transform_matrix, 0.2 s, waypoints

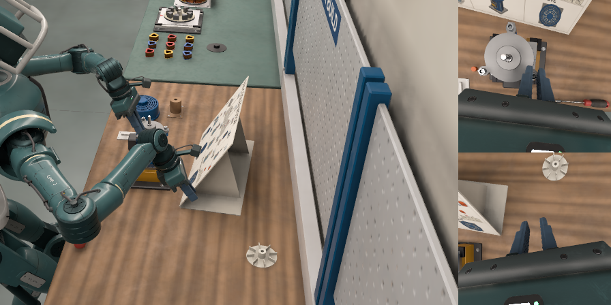R 427 -403 184, 47 -15 -87, -29 -96 0, 20. L 419 -64 198, 32 -25 -91, -62 -78 0, 9. Base. Camera -164 -1517 1211, 44 69 -57, 86 -50 6
right matrix: 0.830 -0.293 0.474 0.427 -0.253 -0.956 -0.147 -0.403 0.496 0.002 -0.868 0.184; gripper: 0.020
left matrix: 0.715 -0.623 0.318 0.419 -0.569 -0.782 -0.254 -0.064 0.407 0.000 -0.913 0.198; gripper: 0.009
base: 0.000 0.000 0.000

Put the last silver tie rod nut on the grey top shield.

right matrix: 0.831 -0.293 0.474 0.427 -0.253 -0.956 -0.147 -0.403 0.496 0.002 -0.868 0.184
left matrix: 0.715 -0.623 0.318 0.419 -0.568 -0.782 -0.254 -0.064 0.407 0.001 -0.913 0.197; gripper: 0.000
